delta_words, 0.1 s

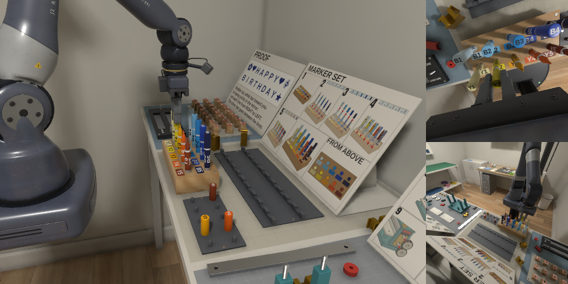R -95 298 836, 0 100 -1, 29 -1 -96, 16. Base. Camera 441, 1 41 91, 100 -2 0

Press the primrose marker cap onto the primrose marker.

R down 12 near 1 close 16 B500500500
